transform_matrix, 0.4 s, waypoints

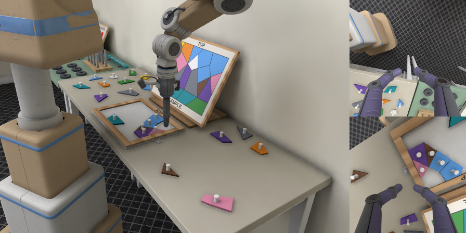R 210 -325 79, -1 0 -100, 86 51 0, 23, tips 0 -20 146, 0 20 147. L 270 410 171, 0 0 -100, 26 97 0, 25, tips 0 21 146, 0 -21 146. Base. Camera -551 -731 528, 80 39 -45, 45 -89 2
right matrix: -0.507 0.862 -0.008 0.210 0.862 0.507 0.005 -0.325 0.008 -0.005 -1.000 0.079; gripper: 0.023; thumb: 0.000 -0.020 0.146; index: 0.000 0.020 0.147
left matrix: -0.965 0.261 -0.004 0.270 0.261 0.965 0.001 0.410 0.005 0.000 -1.000 0.171; gripper: 0.025; thumb: 0.000 0.021 0.146; index: 0.000 -0.021 0.146
base: 0.000 0.000 0.000

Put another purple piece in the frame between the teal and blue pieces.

right matrix: -0.507 0.862 -0.005 0.291 0.862 0.507 -0.002 -0.459 0.001 -0.006 -1.000 0.072; gripper: 0.024
left matrix: -0.965 0.261 -0.005 0.270 0.261 0.965 0.003 0.410 0.005 0.002 -1.000 0.171; index: 0.000 -0.021 0.147
